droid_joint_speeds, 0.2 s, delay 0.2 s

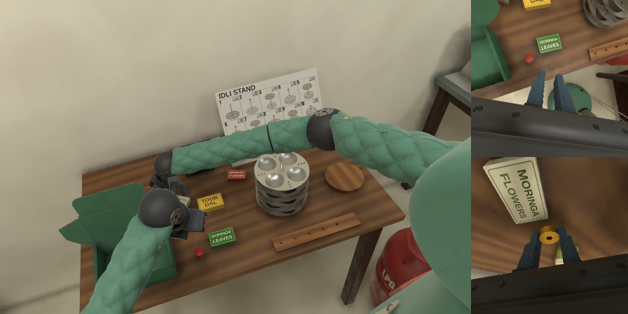R joints 68 11 -91 65 65 -55 -164, 928 131 45, 27 25 -93, -69 73 -1, 29. L joints 33 42 -42 130 -124 91 19, 614 117 240, 22 -35 -91, -70 -70 10, 16. Torso joints 849. Base. Camera 100 246 991, 63 -33 -71, -54 -83 -9

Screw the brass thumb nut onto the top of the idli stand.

[0.04, 0.41, 0.02, 0.64, -0.19, -0.22, 0.62, 1.00, -0.28, -0.25, 0.17, -0.07, 0.01, -0.31, 0.26, 0.86, 0.010, 0.000, 0.000, 0.00]
